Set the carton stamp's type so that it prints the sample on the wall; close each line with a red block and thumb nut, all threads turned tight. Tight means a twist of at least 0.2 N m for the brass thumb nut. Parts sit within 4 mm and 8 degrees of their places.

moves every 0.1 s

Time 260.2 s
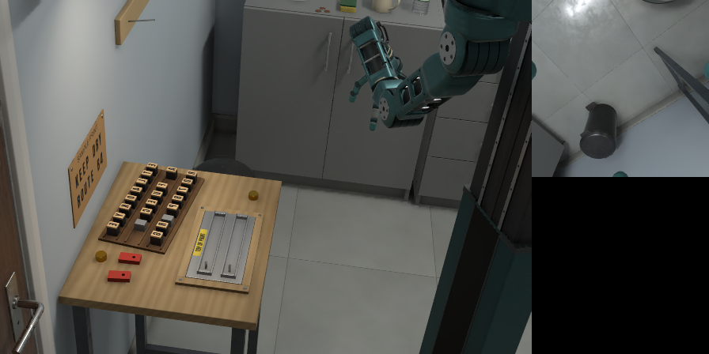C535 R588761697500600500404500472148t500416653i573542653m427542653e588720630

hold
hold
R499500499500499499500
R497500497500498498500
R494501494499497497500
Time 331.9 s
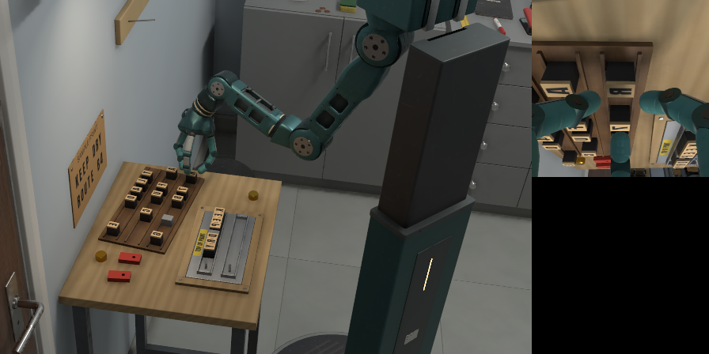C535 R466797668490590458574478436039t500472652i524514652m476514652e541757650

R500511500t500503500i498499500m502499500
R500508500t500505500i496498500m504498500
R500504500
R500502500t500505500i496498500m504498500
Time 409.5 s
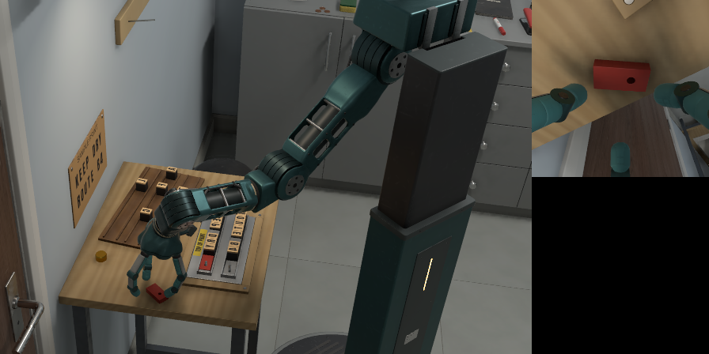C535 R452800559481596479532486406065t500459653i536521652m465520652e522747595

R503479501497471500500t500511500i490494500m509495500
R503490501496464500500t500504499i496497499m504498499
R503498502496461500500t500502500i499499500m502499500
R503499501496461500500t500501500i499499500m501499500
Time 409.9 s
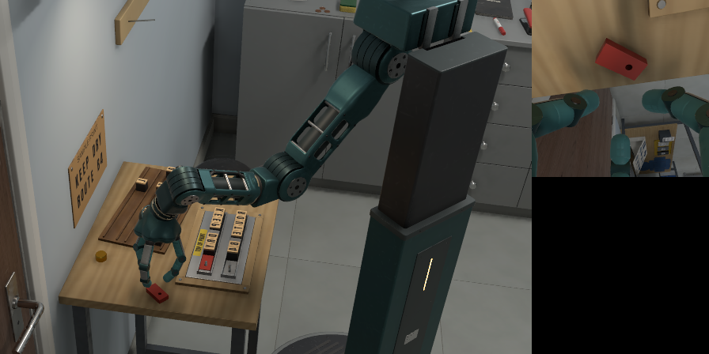C535 R454793559492595469569483430043t500470652i526515652m474515652e524752602

R504500501496460500500t500505499i495497499m506497499
R504500500496460500500t500501500i499499500m502499500
R503501501496461500500t500502499i498499499m503498499
R503502500496462500500t500499501i501500501m499501501
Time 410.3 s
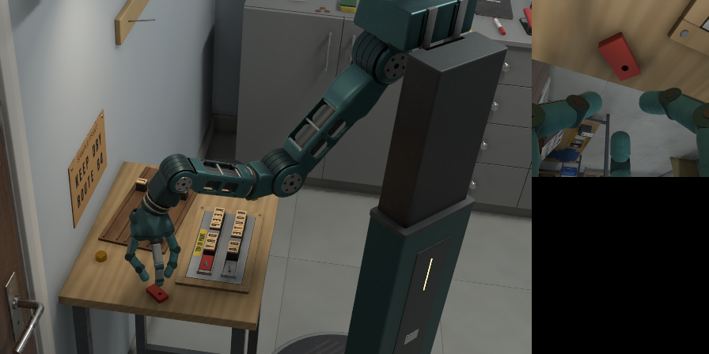C535 R456793559515593465597480487037t500473652i524514652m477513652e522753607

R503507500497466500500
R503512500497473500500
R503517501498484500500
R502518501
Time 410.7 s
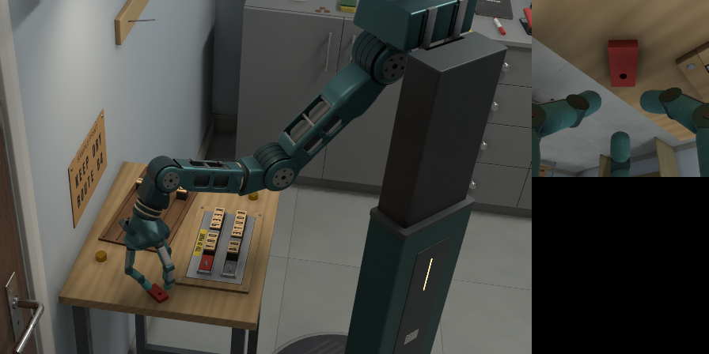C535 R458798560528591470594480526039t500472653i525514653m476514653e518751609

R501512500500499500500
hold
hold
hold
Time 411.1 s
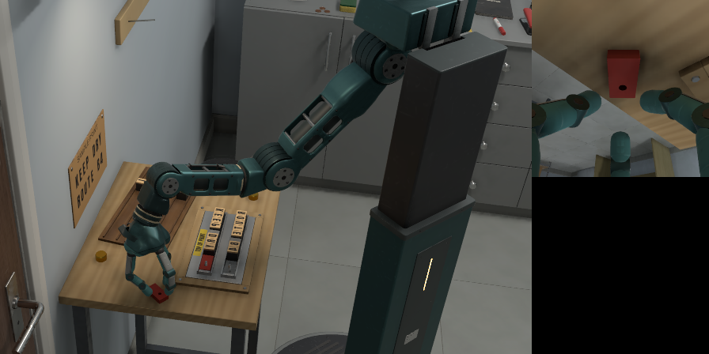C535 R458801560528591470594480527039t500472653i524514653m476514653e518751609

R501505501
R501510501500501500500
R501512501
R501511500t500503500i497498500m503498500
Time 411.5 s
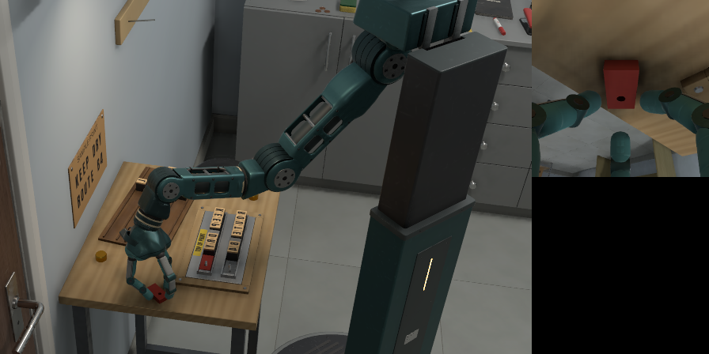C535 R458805560528591470594480526039t500472653i524514653m476514653e519751609

R500508500t500506500i495497500m505497500
R500504500
Rt500506500i495497500m505497500
Rt500502499i498499499m503499499
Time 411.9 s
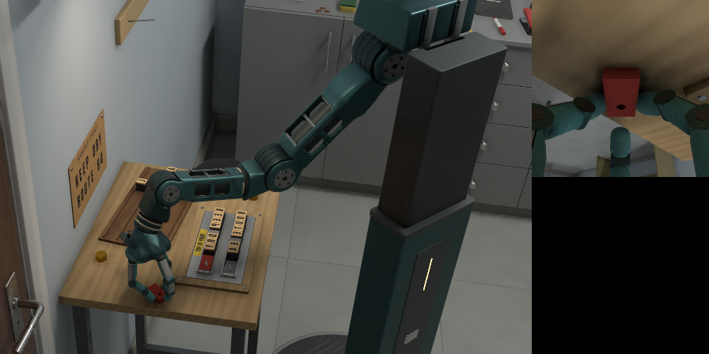C535 R458806560528591470594480526028t500478653i521512653m481511653e519752609

Rt500504498i494496497m506497497
Rt500507496i489494494m509495495
Rt500506497i492496496m505497497
Rt500503499i496498499m499500500
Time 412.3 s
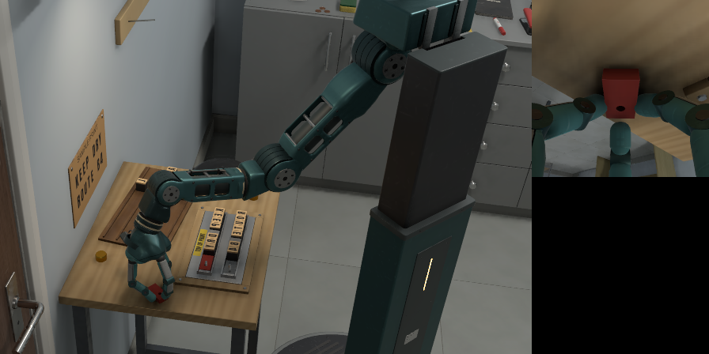C535 R458806560528591470594480526022t500478652i519511652m488507649e519752609

R500498500
R500490500500502500500
R501482500500505500500
R503473501500508500500
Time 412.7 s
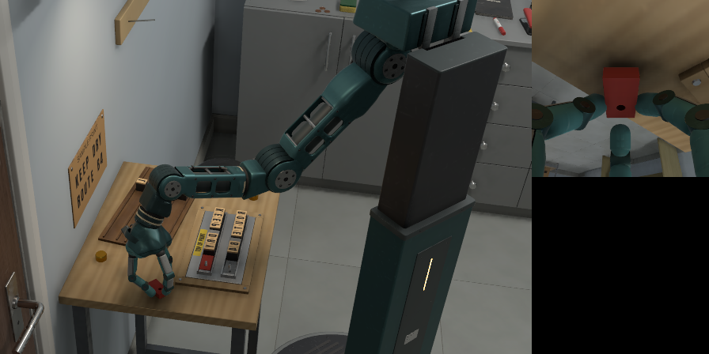C535 R458802560527591469595480523025t500478652i520512653m485508650e520752609

R507468504500512500500
R520476512500518500500i495497498m501500500
R534490520501523500500t500505498i494496497m502499499
R543498524500525499500i493496497m503498499
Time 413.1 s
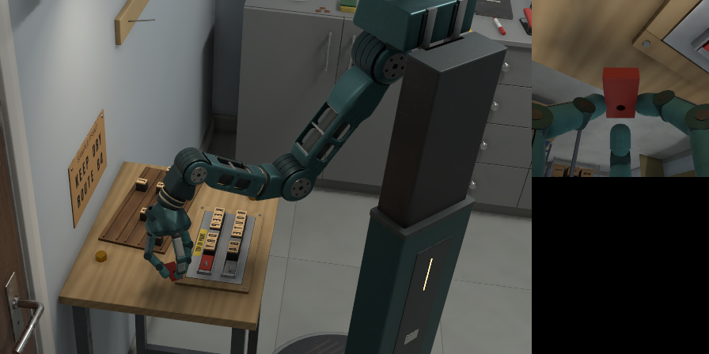C535 R468793565516592463598481494024t500478652i520511652m486508650e529760612

R545499525500525499500t500506497i492495496m504498498
R545501525500525499500t500507497i491495496m504498498
R544502525501525499500t500508497i490494495m504498498
R542502524501525499500
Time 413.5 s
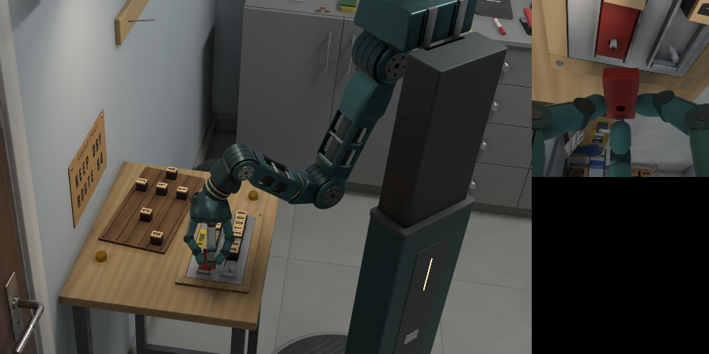C535 R484793574503591459591480464020t500478652i519511652m490506648e548770619

R537503521500523499500
R525509514500514499500
R513514507
R503511502t500506498i492495497m498501501
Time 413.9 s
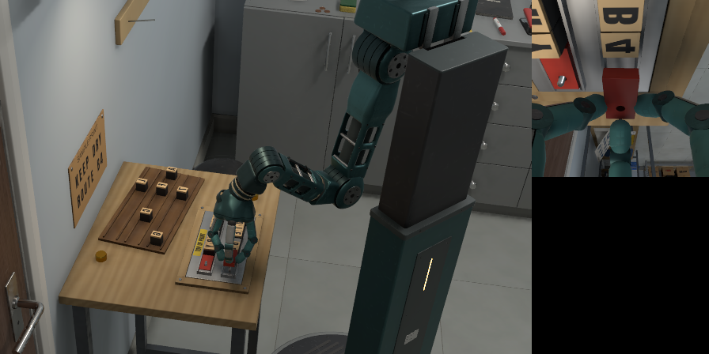C535 R495796580495591459581480445019t500478652i519511652m491505648e560773625

R500505500t500504498i496497498m495503502
Rt500503499i497498499m494503503
hold
hold
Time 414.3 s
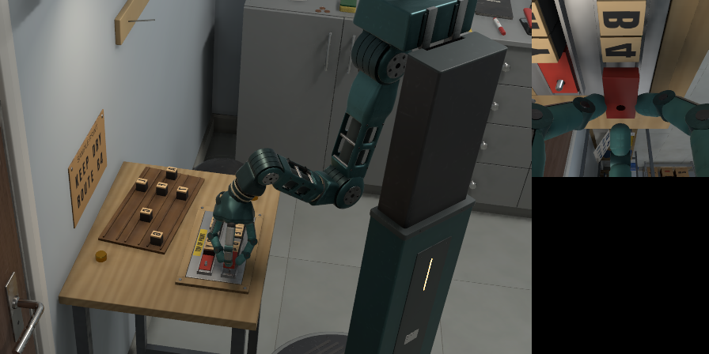C535 R495797580496591459581480445024t500478652i520511652m486508650e560774625

R500501502501500500500i496497498
R500503503502500501500
R500504503
R501505501
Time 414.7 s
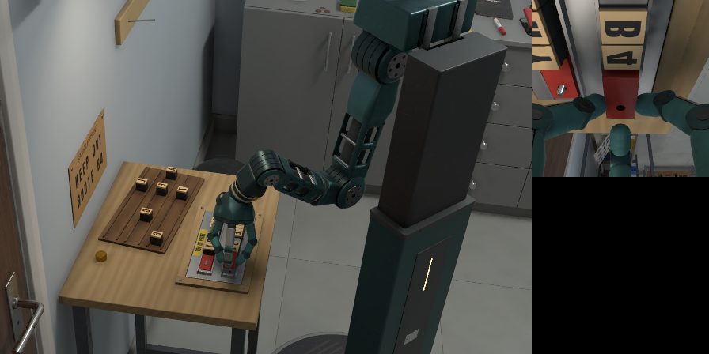C535 R495798581495592461581481445024t500478652i520511652m486508650e561774626

R501506500
R500506500
R500506500
R500507500t500503499i497498499
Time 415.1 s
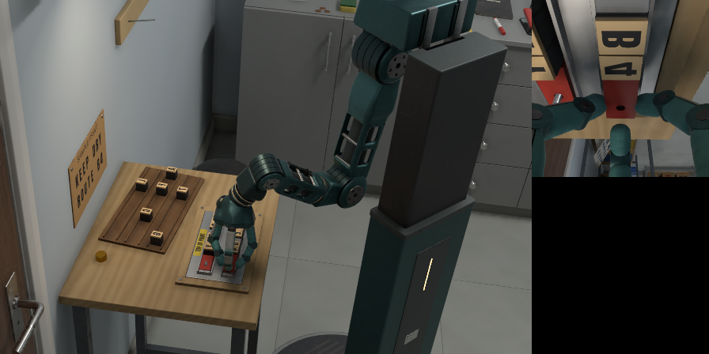C535 R495801581495592461581481445024t500478652i520511652m486508650e562774626

R500505500t500501500i499499500
Rt500499500i501500500
Rt500499500i502501500m499501500
Rt500498499i503502500m498501500
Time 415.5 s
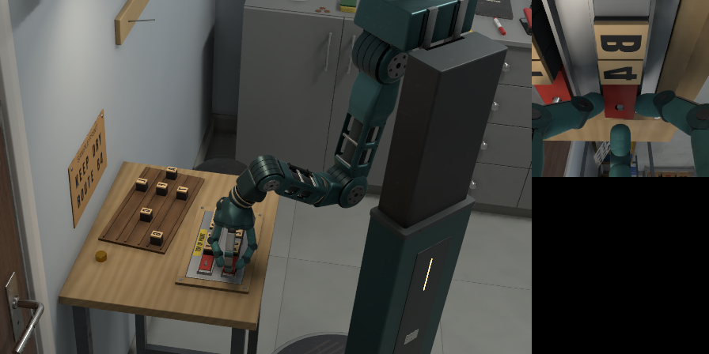C535 R495802581495592461581481445026t500476653i520511651m485509651e562774627

Rt500498499m497502500
Rt500496500i505503501m496502500
Rt500497500i506503501
Ri507504501
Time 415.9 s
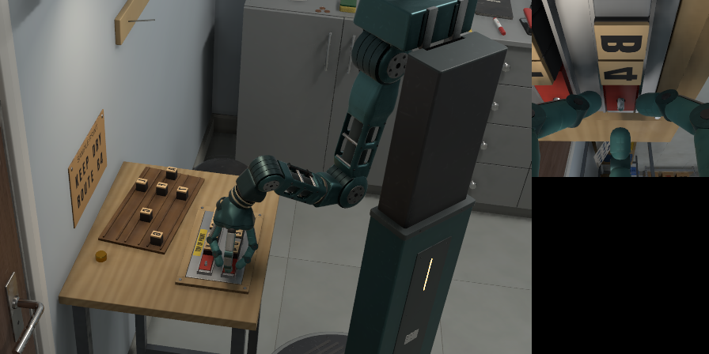C535 R495802581495592461581481445032t500473652i521512651m482510650e562774627

Ri507504502
hold
Ri500500501m497502501
Ri497498500m496502501
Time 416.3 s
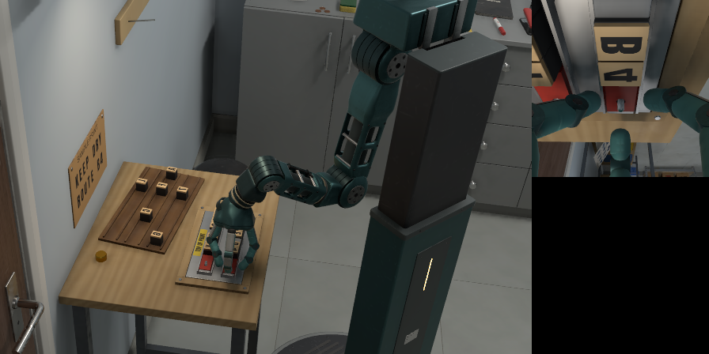C535 R495802581495592461581481445038t500472652i527516653m481511651e562774627

Rm496503502
Rm497502501
R500498500
R500490500
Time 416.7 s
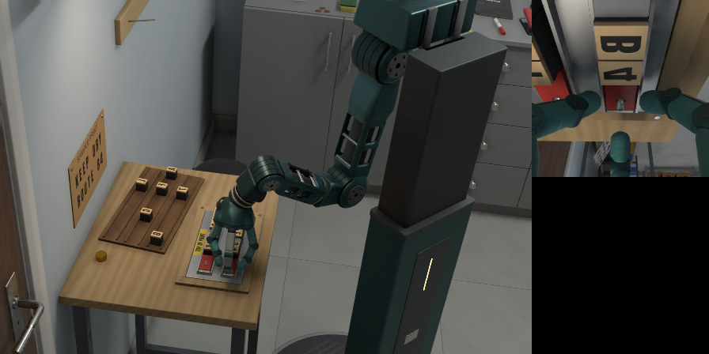C535 R495801581495592461581481445039t500472652i524514652m476514652e562774627

R498482500
R487479501499503500500
R474481503498507501500
R460489504497511501500
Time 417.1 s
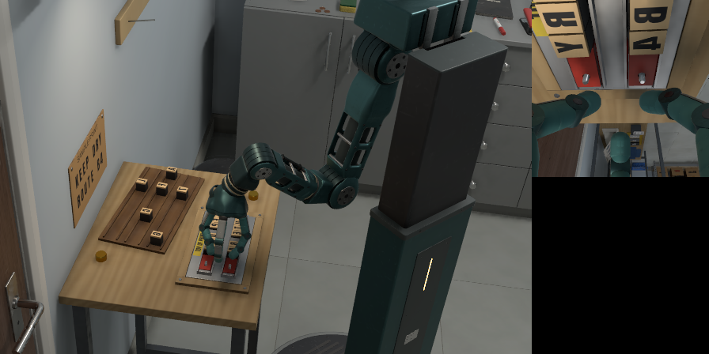C535 R488793582491591460577481440039t500472652i524514652m476514652e556773624

R452496505496513501500
R449500505496513502500
R449500505496513503500
R450500505496514502500
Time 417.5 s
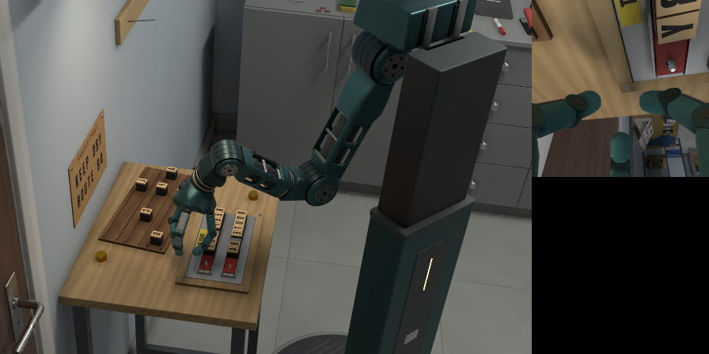C535 R469793584483589457567479429039t500472652i524514652m476514652e544769620

R450500505496514502500
R449500505496514502500
R450500505497514503500
R450500505497514503500
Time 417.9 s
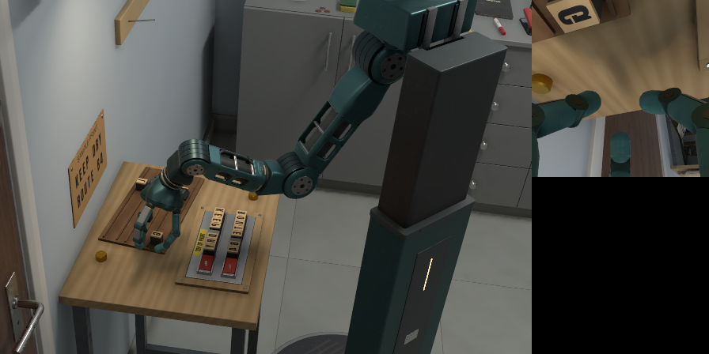C535 R445793587470585457550475417039t500472652i524514652m476514652e531763618

R450500505496514503500
R450499505496514502500
R451501504496513502500
R460507503497511502500
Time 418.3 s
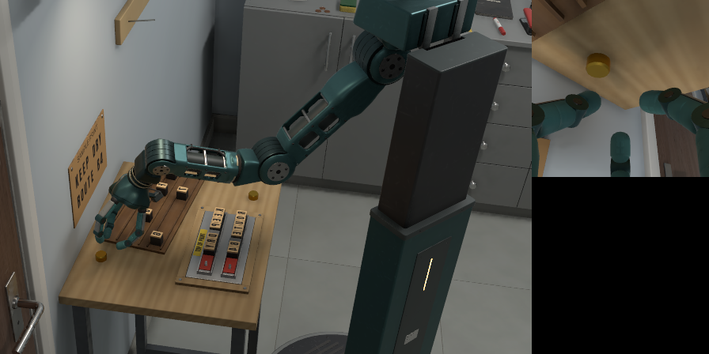C535 R424793589460582458534471411039t500472652i524514652m476514652e517752616

R472514502498508502500
R486517501
R496516501
R501511500
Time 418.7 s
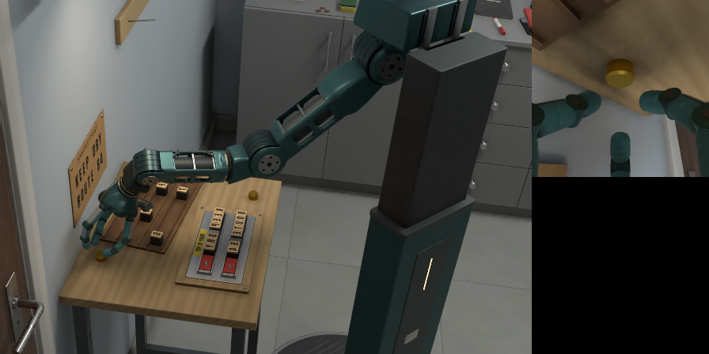C535 R418799589457581460530471409039t500472652i524514652m476514652e511747615

hold
hold
R500500500
R500501500
R499505500
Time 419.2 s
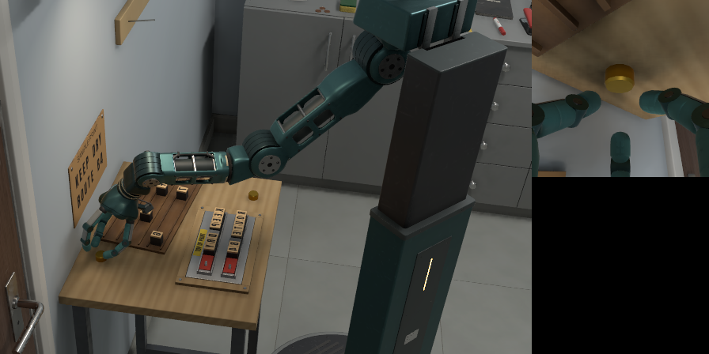C535 R418801589457581460530471409039t500472652i524514652m476514652e512747615

R499509500
R499511500
R500510500t500502500i498499500m502499500
R500507500t500504500i496498500m504498500
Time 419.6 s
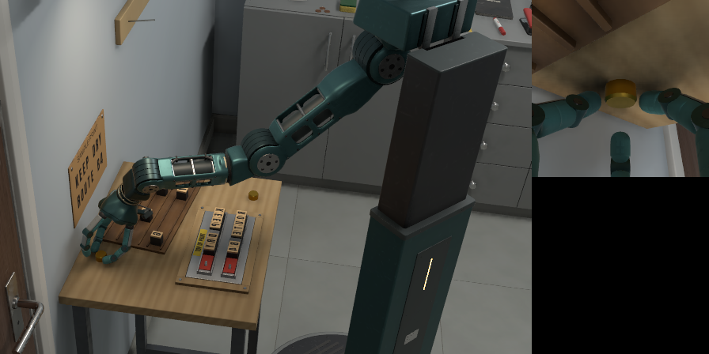C535 R418805589457581460530471409037t500473652i523513652m477513652e511746615

R500504500
R500502500t500504500i496498500m504498500
Rt500504500i496498500m504498500
Rt500504500i499499500
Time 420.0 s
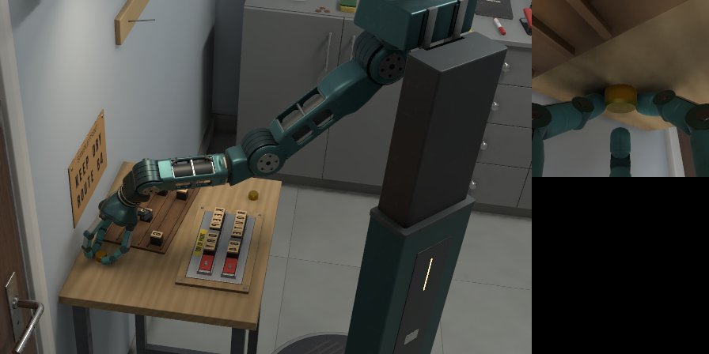C535 R418806589457581460530471409028t500477652i520512653m481511652e511746615

Rt500501500i497498499
R500500500t500504498i493496496m505497497
Rt500506497i489494495m508495496
R500498500t500507496i489494494m508495495
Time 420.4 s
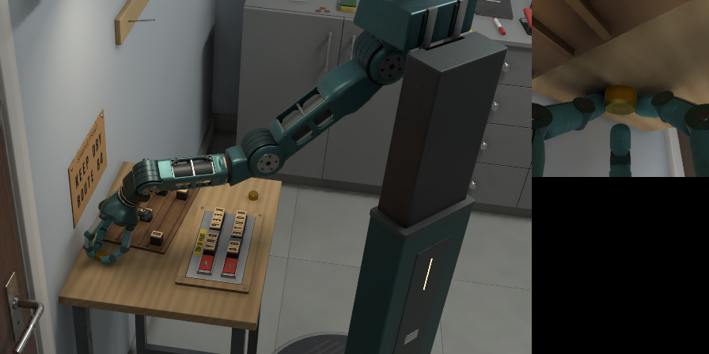C535 R418806589457581460530471409021t500478652i518510652m487507649e511746615

R500490500t500505498i494496498m502499499
R501481500500498500500t500502499i498499499m496502501
R503472500500496500500m495503503
R508468499500494500500i497498499m497502502
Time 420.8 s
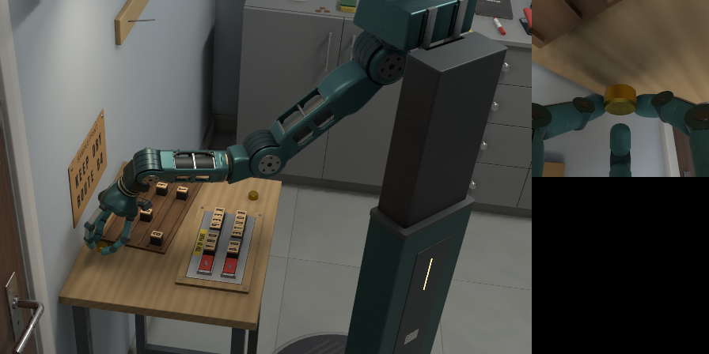C535 R418797589458581458534471410023t500478652i519511652m486508650e512747616

R523477494500492500500t500504499i495497498m500500501
R539491491500489499500i494496498m502499499
R548498489500488499500t500505498i493496497m503498498
R548499489500488500500t500506498i492495497m504498498
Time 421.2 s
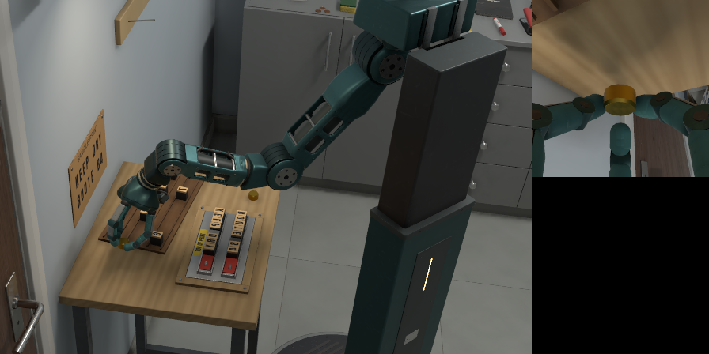C535 R435793585466581453546471416021t500478652i518510652m487507649e522756617

R547502488500488500500t500507497i492495496m504498498
R542505490499489500500i492495496
R527515493499492500500t500508497i491494496m503498499
R511525497500495500500i491494496
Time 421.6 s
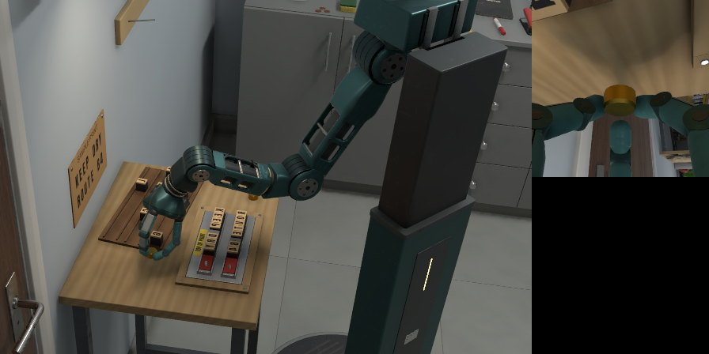C535 R449797581472581448557471423017t500479651i517510651m491505648e534765619

R503527499500497499500
R500521500
R499514501500499500500
R500510501t500506498i493496497
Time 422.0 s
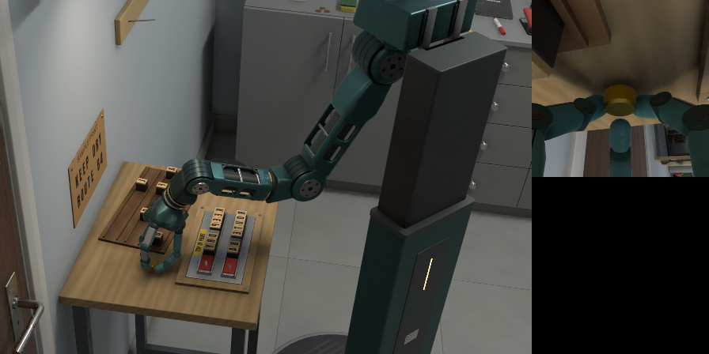C535 R449805581474581448559471425016t500479651i517510652m492505648e536766620

Rt500502499i498498499
Rt500499500i501500500m499500500
Ri501501500m498501500
Rt500498500i501501500
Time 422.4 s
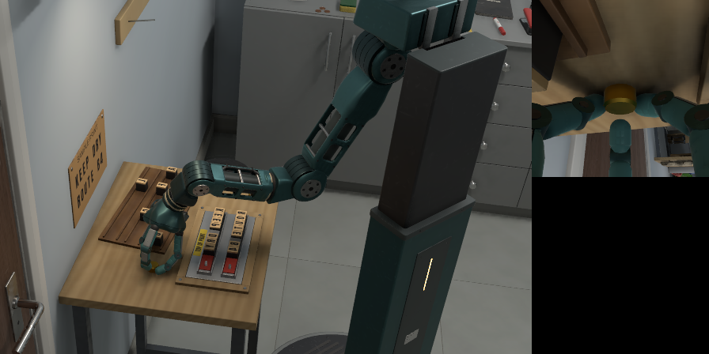C535 R450806581474581448559471425020t500478652i519511652m491505648e536766620

Rt500498500i502501500m497502501
R500500500t500494500i504502500m493504502
Rt500493501i504503500m489506503
Rt500492501m489506503
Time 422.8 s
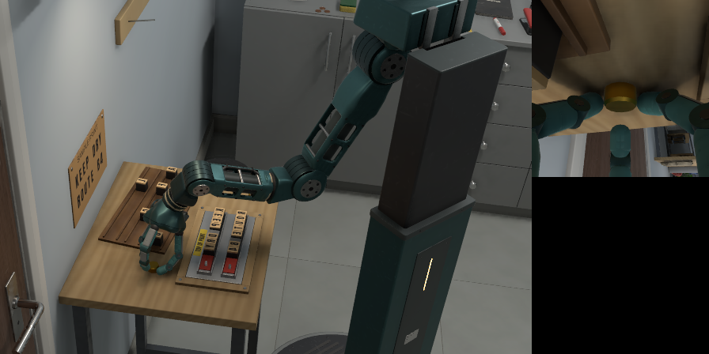C535 R450806581473581448559471425031t500474651i523513652m484510650e536766620

Rt500493501m491505503
Rt500493501
hold
Rt500495502m498501501
Rt500495502
hold
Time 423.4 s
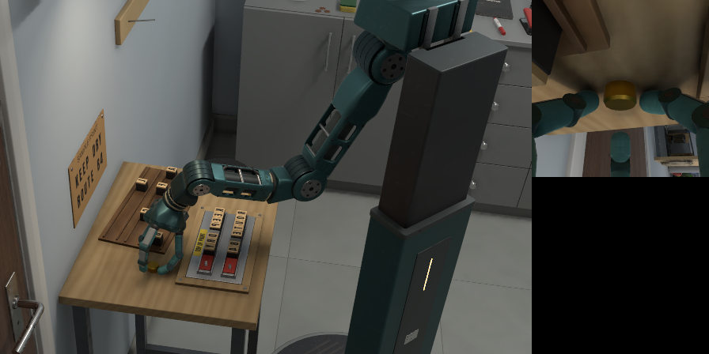C535 R450805581473581448559471425040t500470652i524514652m476514653e536766620

hold
R500498501e500495500
R500491501t500496502e500488500
R499482500t500499501e500481500
R500474500t500505500e499478500
